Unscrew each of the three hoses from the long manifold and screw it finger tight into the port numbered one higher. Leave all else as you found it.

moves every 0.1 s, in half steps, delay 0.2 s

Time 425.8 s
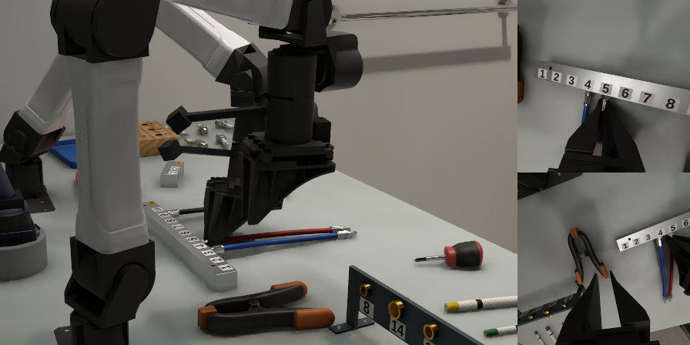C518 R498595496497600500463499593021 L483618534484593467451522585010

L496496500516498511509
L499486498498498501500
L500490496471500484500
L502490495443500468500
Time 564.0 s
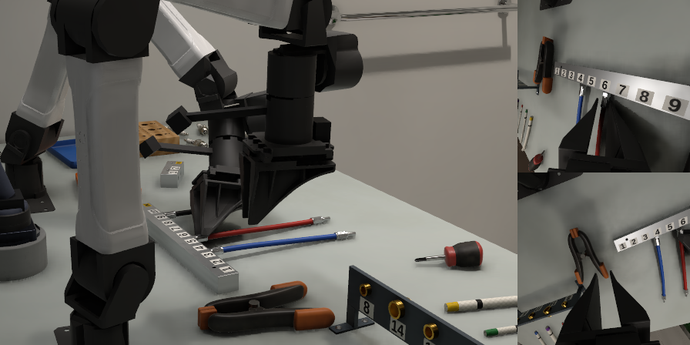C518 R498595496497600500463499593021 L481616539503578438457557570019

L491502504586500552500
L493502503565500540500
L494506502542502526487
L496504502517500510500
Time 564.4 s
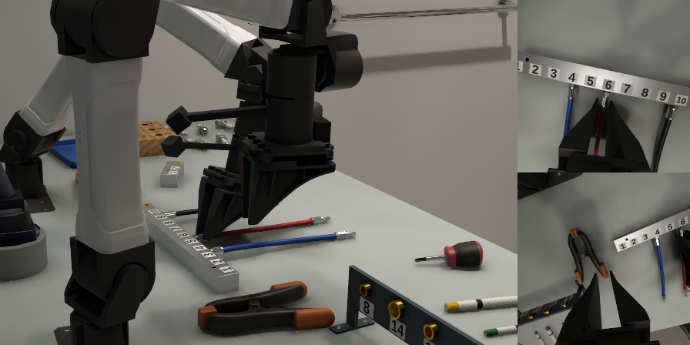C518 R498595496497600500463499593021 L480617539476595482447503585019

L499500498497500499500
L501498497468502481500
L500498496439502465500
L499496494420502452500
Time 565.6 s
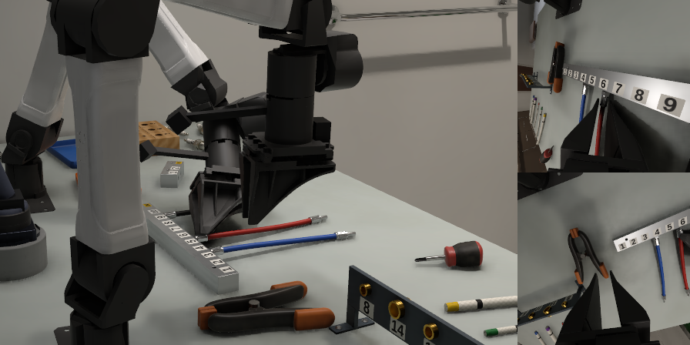C518 R498595496497600500463499593021 L480616539511563423464575556020

L502508495560500533500
L505508496578500545500
L498508501588500552500
L492506501589500555500
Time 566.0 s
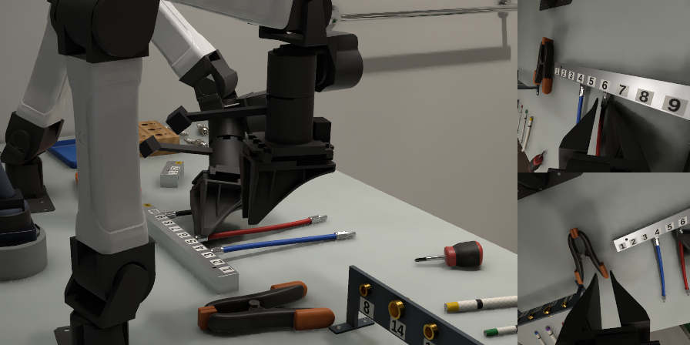C518 R498595496497600500463499593021 L481616538503578438457557570019

L488502503586500552500
L489504500565502540500
L490506502542502526488
L494504501517500510500
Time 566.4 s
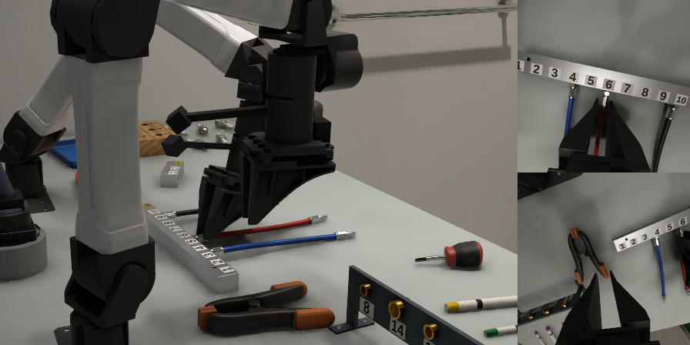C518 R498595496497600500463499593021 L480617539476595482447503585019

L498498501497500497500
L500498500469500483500
L499498498441502464500
L499496498421502453500
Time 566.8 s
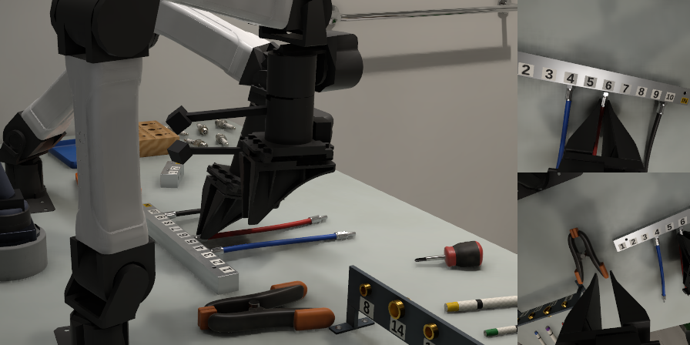C518 R498595496497600500463499593021 L480616539472595490447493585010

L498496496412502447500
L497492497409502446500
L495490498414502448500
L495488498435502460500
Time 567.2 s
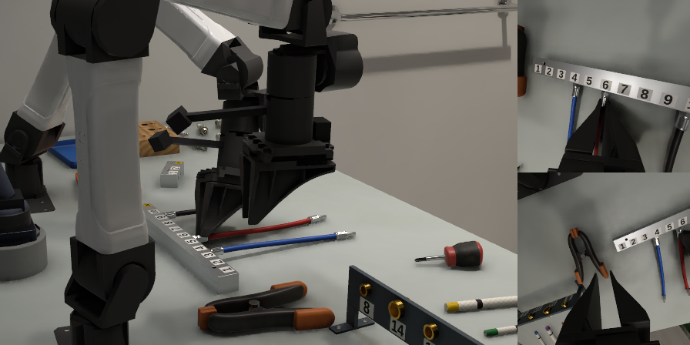C518 R498595496497600500463499593021 L480616539496586449452543576010

L497488497458502474510
L498494496484502489509
L501500493504500500500
L502504495531500517500
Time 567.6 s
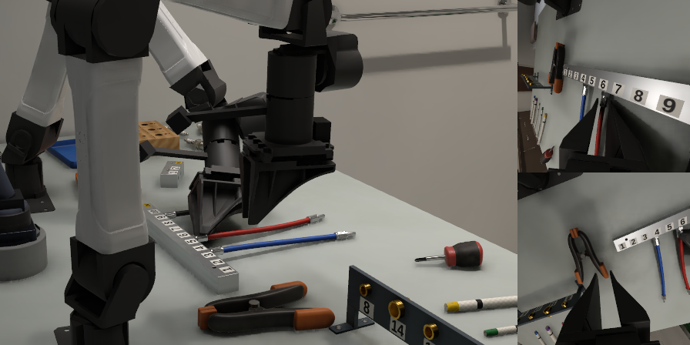C518 R498595496497600500463499593021 L480616539511563423464575556019

L502506495558500534500
L505506496578500545500
L499510498588500552500
L492508501591500554500
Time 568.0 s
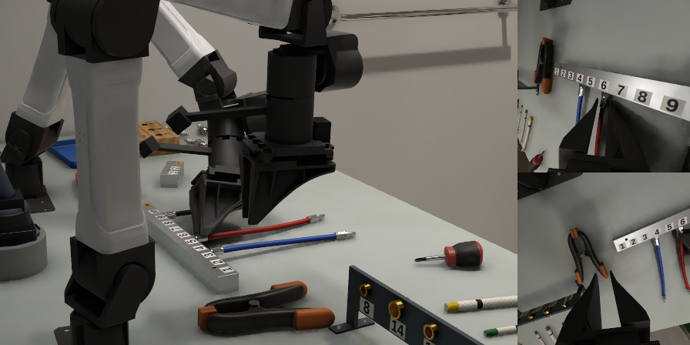C518 R498595496497600500463499593021 L480616538503578437457557569019

L489504500586500552500
L489504500565502540500
L492508501542502526488
L494510501522500515500
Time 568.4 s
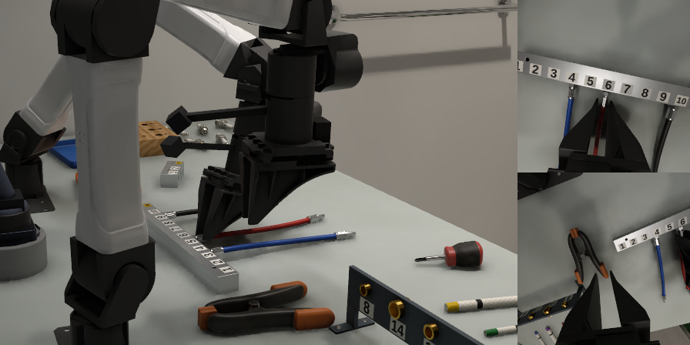C518 R498595496497600500463499593021 L480617538476595482447503585019

L497508499
L497508499506500504500
hold
hold
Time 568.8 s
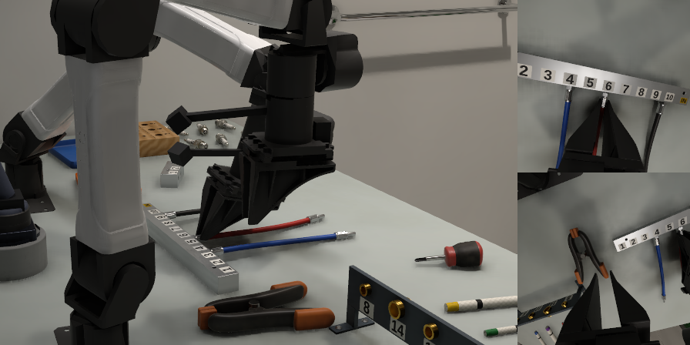C518 R498595496497600500463499593021 L480617539469595493448489585010

L497508499503498503512
hold
hold
hold
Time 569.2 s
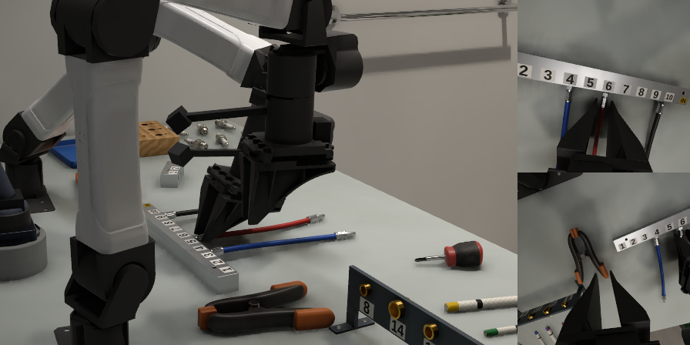C518 R498595496497600500463499593021 L480617539469595494448489584022

L498506501
L501498502
L504490500
L506480499
L506476499502500499500
L504476500501502497500
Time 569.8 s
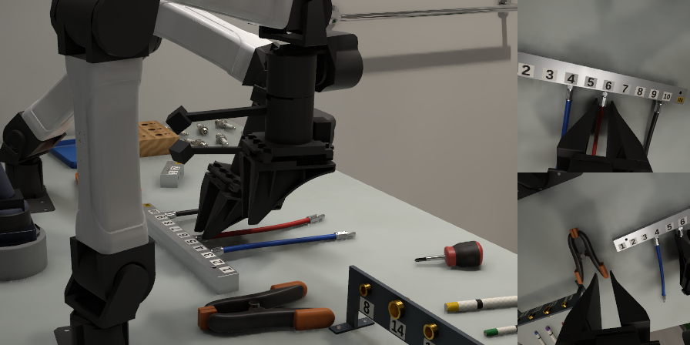C518 R498595496497600500463499593021 L480615539469595494447488584022

L503480503498502496500
L505482502498500496500
L504482500
hold
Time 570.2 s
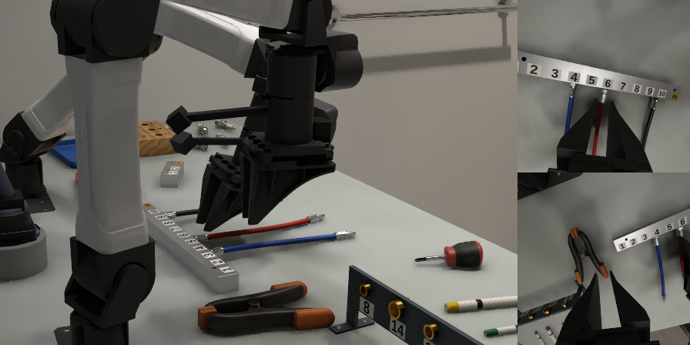C518 R498595496497600500463499593021 L481613539469595494448488584022

hold
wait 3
L503494501501500497508
L502502499502500499500
L500514500
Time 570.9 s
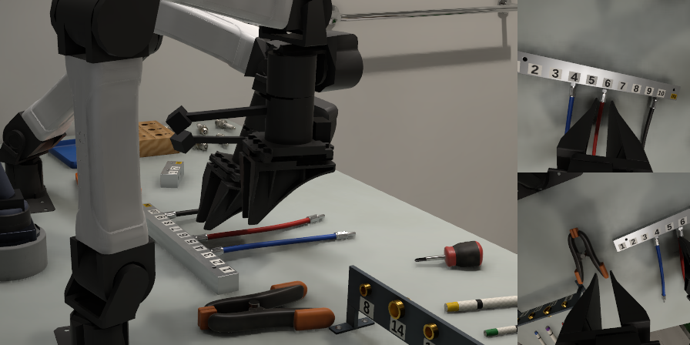C518 R498595496497600500463499593021 L481612539469595494448488584022

L497526499503500501500
L493534499
L488534498
L488532498
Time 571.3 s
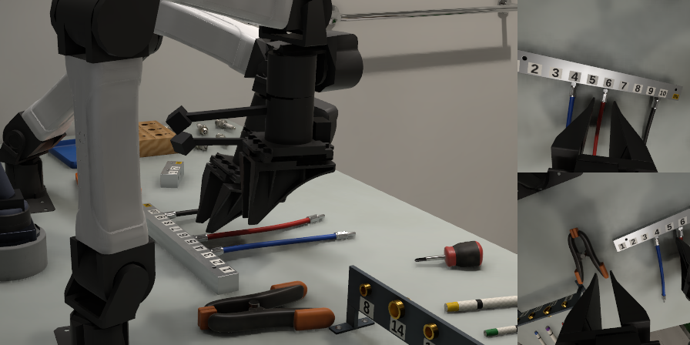C518 R498595496497600500463499593021 L481613538470595494448488585030

L491524499
L493516499
L495510498
hold
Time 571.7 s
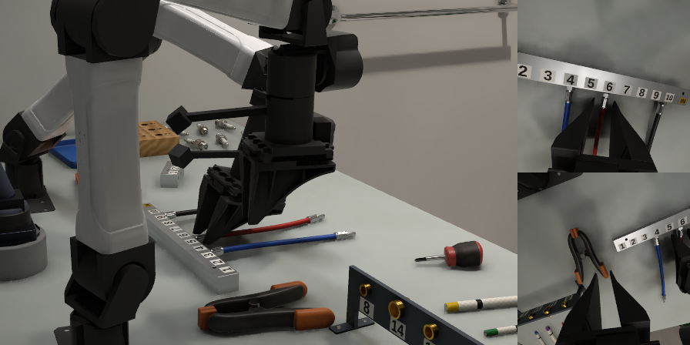C518 R498595496497600500463499593021 L480617538469595495448488584030

L497504499500500500489
hold
hold
hold
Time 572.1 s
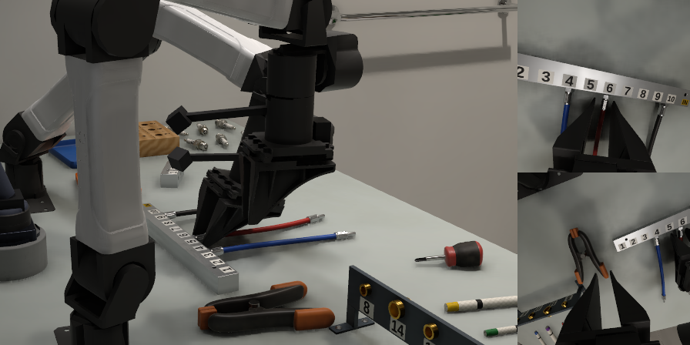C518 R498595496497600500463499593021 L479618538469595495448487584019

L499502498500500500488
hold
hold
hold
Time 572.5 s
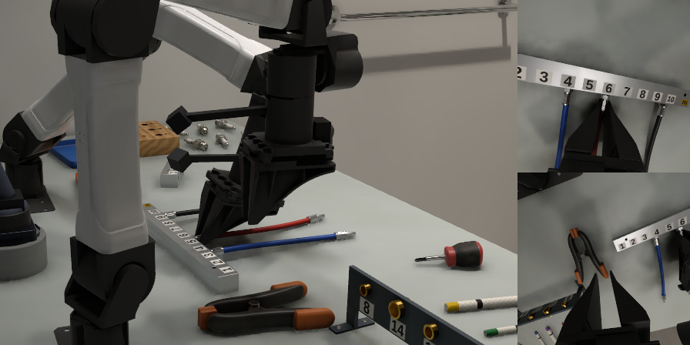C518 R498595496497600500463499593021 L479619539468595495448487584010

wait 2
L501494497497500497500
L504488498485500491500
L505486496462500477500
L505486496436500462500
L505484496418500450500
L503482497411500445500
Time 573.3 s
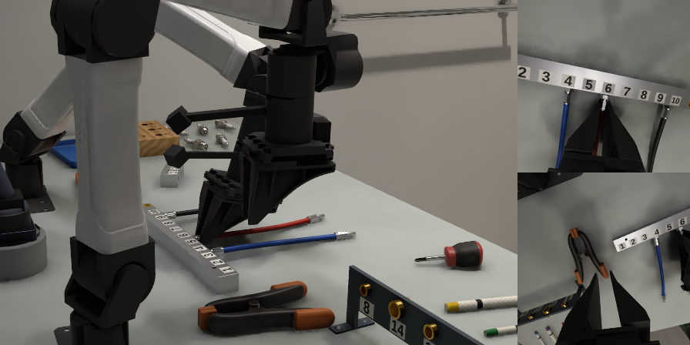C518 R498595496497600500463499593021 L480618539475595484447500585010

L499478498408500444500
L496476500414500448500
L494476502433502461500
L494480502457502475510
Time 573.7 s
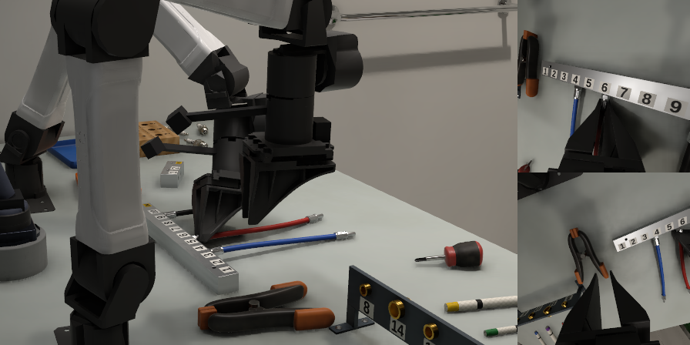C518 R498595496497600500463499593021 L480617538503579439456556570010

L497484499483502490509
L500492496503500501500
L502498499529500518500
L504502500557500532500
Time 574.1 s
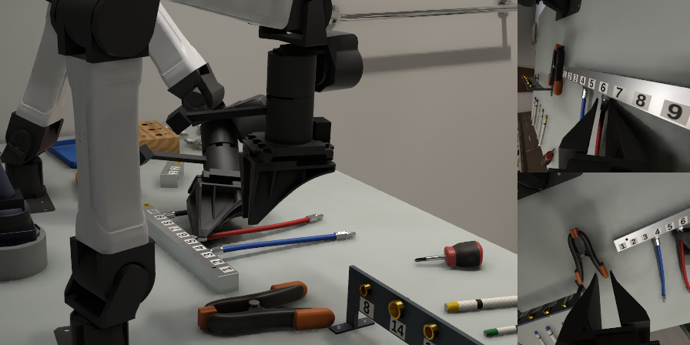C518 R498595496497600500463499593021 L480617538511564424465574557019

L506502498577502543500
L497506499587502550500
L490508502591500554500
L487502501586500552500
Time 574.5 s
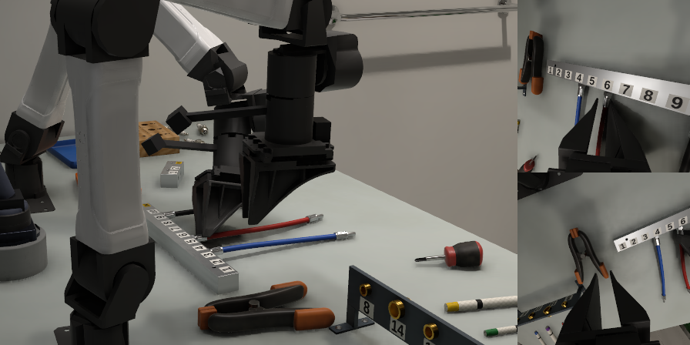C518 R498595496497600500463499593021 L481617538498585448453545576019

L489502500567500539500
L493504499542500526487
L497504499517500510500
L501500497495500498500
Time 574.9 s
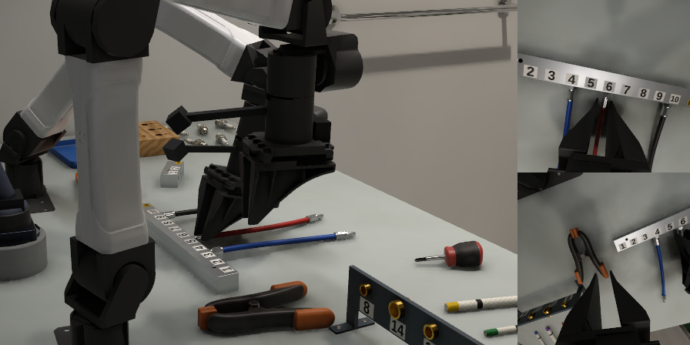C518 R498595496497600500463499593021 L479617538473596489447495585019

L502498495468500481500
L502498495439502465500
L502496495419502452496
L502494495409502446500
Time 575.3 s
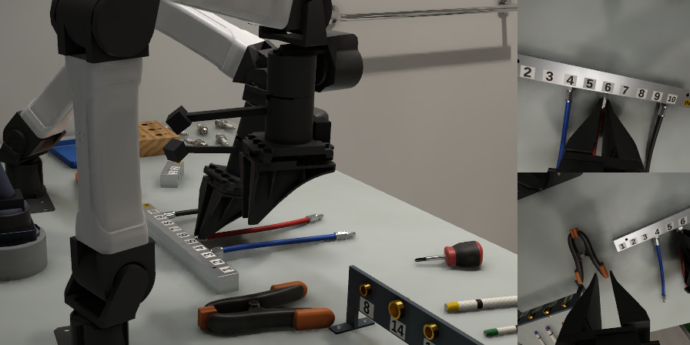C518 R498595496497600500463499593021 L480616539475596484447500585010

L500492496409502446500
L500488496414502446500
L498488496434502459500
L500488496457500471510
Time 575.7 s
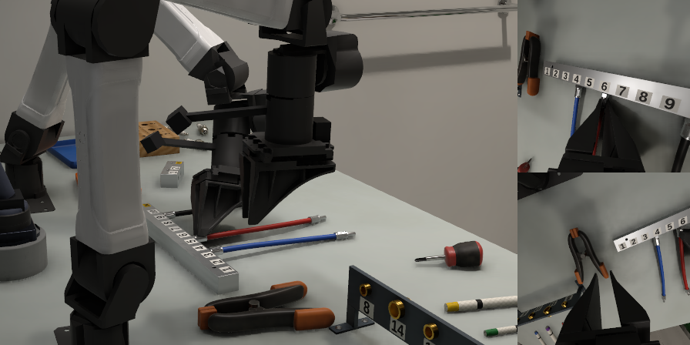C518 R498595496497600500463499593021 L480616539501579439455555570010

L501492493483500486500
L503498492504500498500
L505504491532502514500
L503508492559502531500
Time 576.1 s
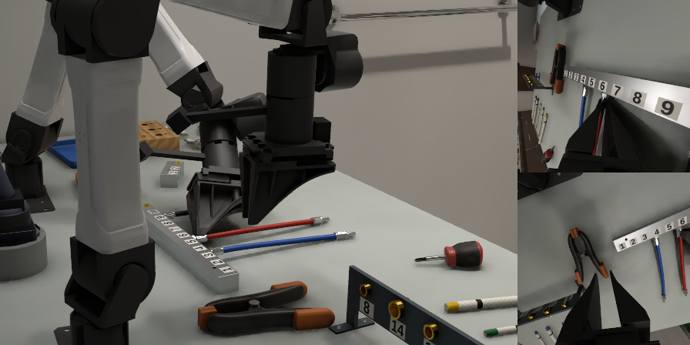C518 R498595496497600500463499593021 L479616539511563423464575556010

L504508494577502543500
L500508500588500552500
L494508502591498554500
L491504504588500552500
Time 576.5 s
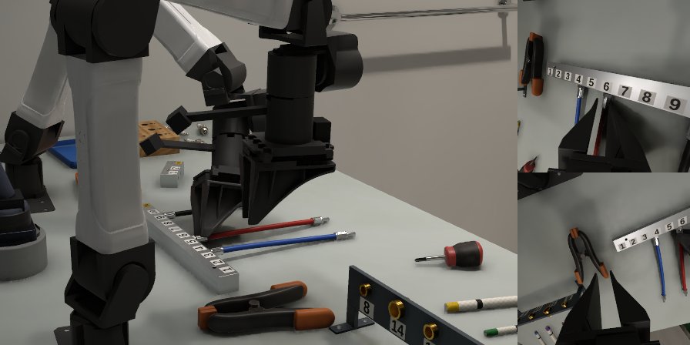C518 R498595496497600500463499593021 L480616538498585447454546576020

L490504502568500541500
L492506501542500526487
L496504500516500511500
L499498498495502498500
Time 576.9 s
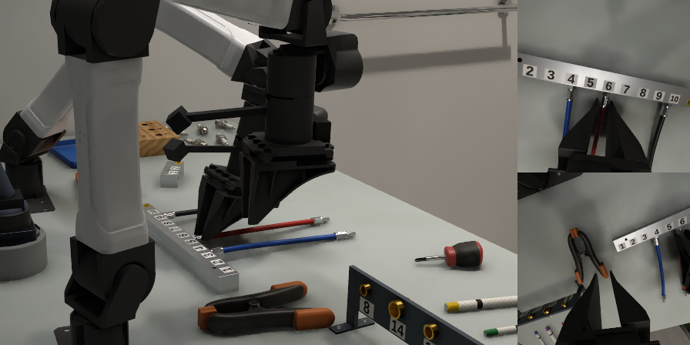C518 R498595496497600500463499593021 L480617538473596489447494585020

L501498497468502481500
L501496497441502464500
L499494498420502452500
L500494500412502447500
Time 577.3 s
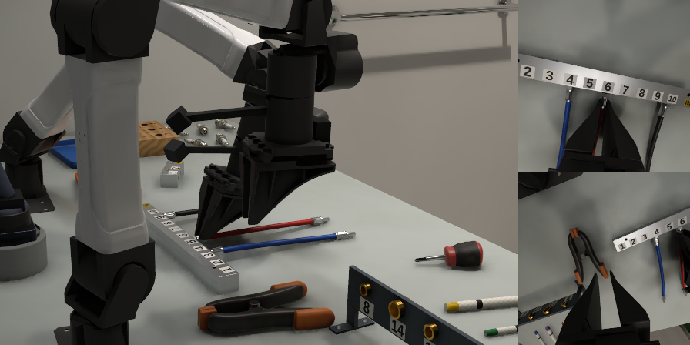C518 R498595496497600500463499593021 L480617539476596483447501585010

L500490500409502446500
L499488498414502448500
L498486496434502459500
L498488496460502472510
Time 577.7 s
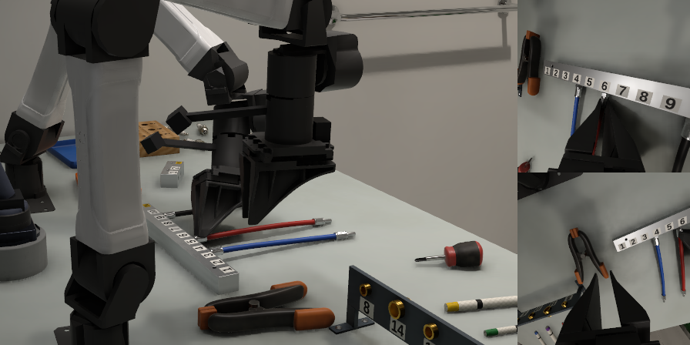C518 R498595496497600500463499593021 L480616539502579439455556570010

L502492495484502487509
L504498494504502498500
L502504495531500517500
L502508495558500534500
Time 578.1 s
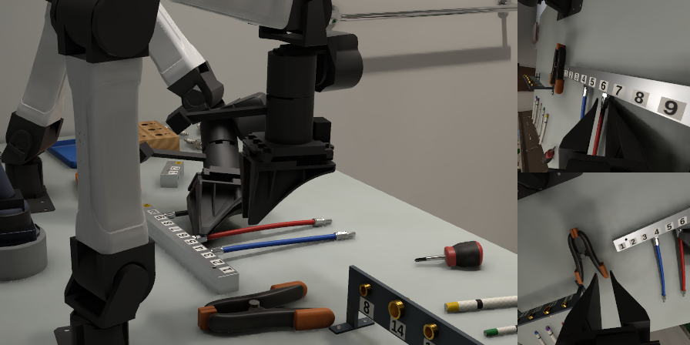C518 R498595496497600500463499593021 L480616538511563423465575556019

L505510496578500545500
L500510500588500552500
L493506503588500553500
L490502502586500552500
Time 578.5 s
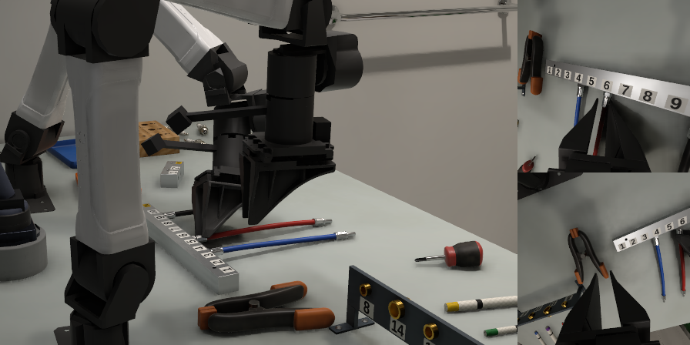C518 R498595496497600500463499593021 L481617538498585448453545576019

L490504502565502540500
L492508501543502525487
L492510501
L496510500509500507500
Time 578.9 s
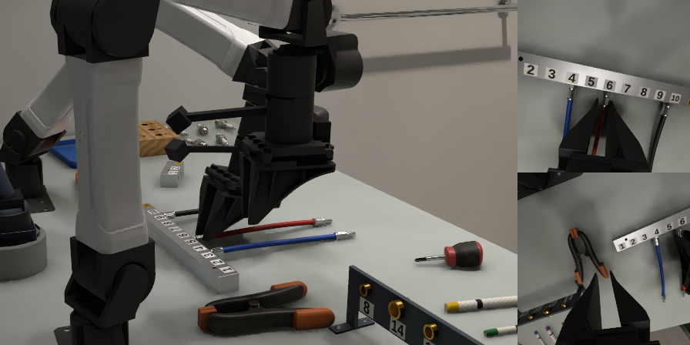C518 R498595496497600500463499593021 L480617538473596489447495585019

hold
hold
L497510499503500503496
hold
hold
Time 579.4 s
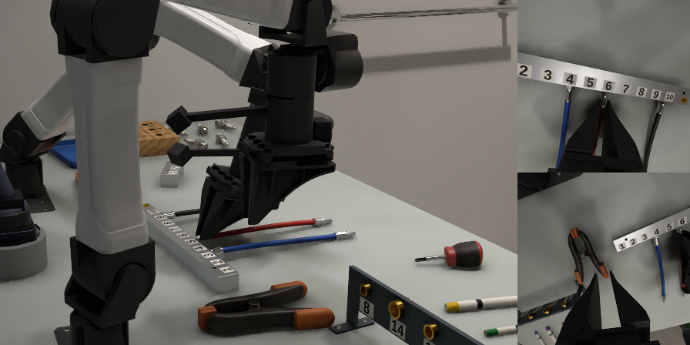C518 R498595496497600500463499593021 L480617539470595494448489585010

L497510499503500503512
hold
hold
L497508499
L497504499
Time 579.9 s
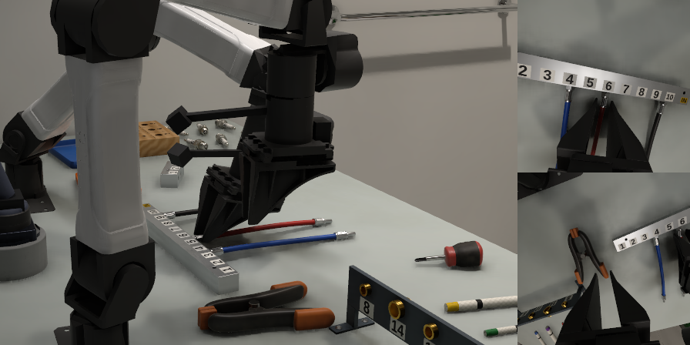C518 R498595496497600500463499593021 L480617539470595494448489585022

L499498498
L502488499
L504478498
L506474498
L506478498502500499500
L506482498501500497500
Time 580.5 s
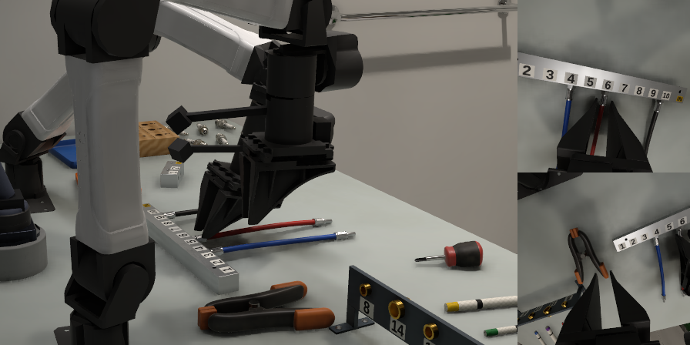C518 R498595496497600500463499593021 L480615539469595494448488585022

L504488498501500497500
L504492498501500497500
hold
L502494499
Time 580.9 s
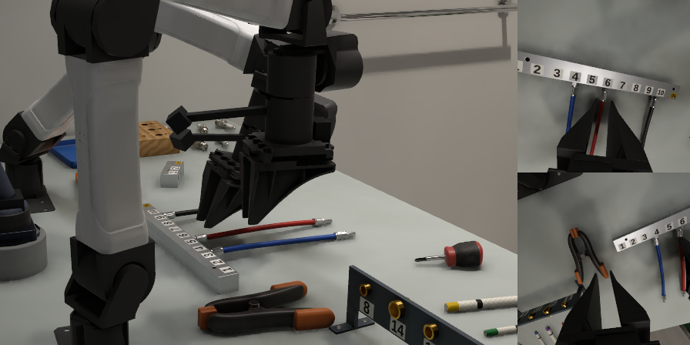C518 R498595496497600500463499593021 L481611538470595494448489585022

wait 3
L500502500502500499508
L500512500503500501500
L497524499503498503500
L495534498
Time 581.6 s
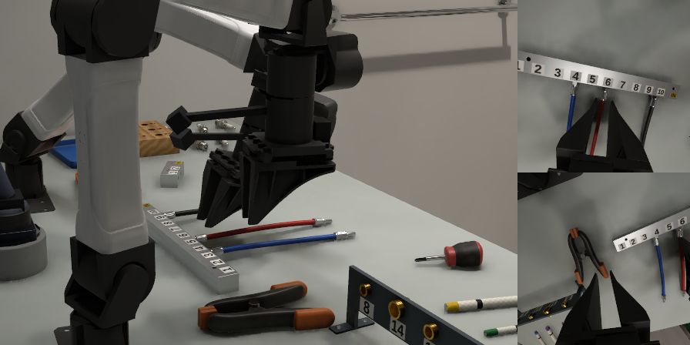C518 R498595496497600500463499593021 L481611538470595494448489585030

L488540498504500505500
L486540497
L486536497
L488532498
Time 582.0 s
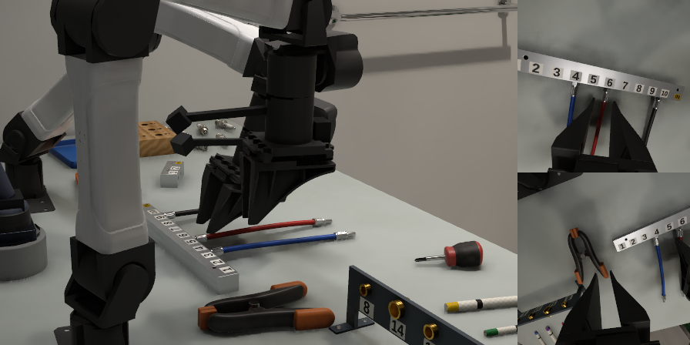C518 R498595496497600500463499593021 L481614538470595494447489584030

L491524499502500504500
hold
hold
L497510497501500502489
